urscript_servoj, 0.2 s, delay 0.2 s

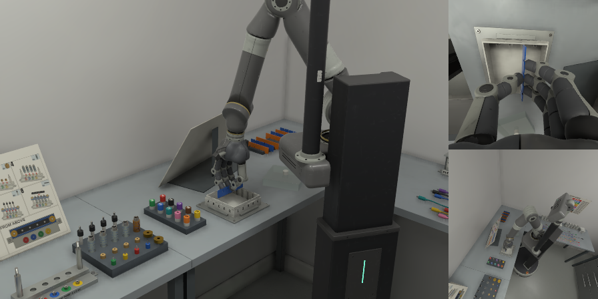R joints -72 25 -11 141 6 11 20, 246 307 82, 9 5 -99, 86 50 10, 0, tips 0 -11 175, 30 10 177, 0 10 177, -30 10 178. Torso joints 857. Camera -1583 871 976, 89 -26 -37, -28 -96 1
servoj([-1.2535, 0.4380, -0.1950, 2.4566, 0.1096, 0.1970, 0.3544])
rq_move(255)
set_thumb([0.000, -0.011, 0.175])
set_index([0.030, 0.010, 0.177])
set_middle([0.000, 0.010, 0.177])
set_ring([-0.030, 0.010, 0.178])
set_torso([0.857])

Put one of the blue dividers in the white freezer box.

servoj([-1.2463, 0.4469, -0.1875, 2.4558, 0.1136, 0.1856, 0.3528])
set_thumb([0.000, 0.003, 0.168])
set_index([0.030, 0.003, 0.175])
set_middle([0.000, 0.003, 0.175])
set_ring([-0.030, 0.003, 0.175])
